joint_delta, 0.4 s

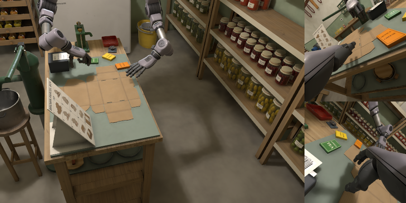R joints -8 26 88 -117 87 78, 304 -239 893, 0 0 -100, -12 99 0, 74, tips 15 2 125, 25 91 126, 5 91 125, -11 40 66, -27 37 60. L joints 2 7 66 -120 67 80, 395 109 830, 5 -19 -98, -26 95 -19, 29, tips 55 -104 74, 30 -143 97, 5 -153 102, -20 -144 97, -44 -119 89. Torso joints 620. Base. Camera 1614 -247 1726, -71 26 -66, 29 96 6

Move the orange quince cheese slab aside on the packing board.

R501499499500501500501t500500499i500500500m500500500r500500500l500500500 L501500499500500500501t501500500i500500500m500500500r500500501l500498497 B537551435
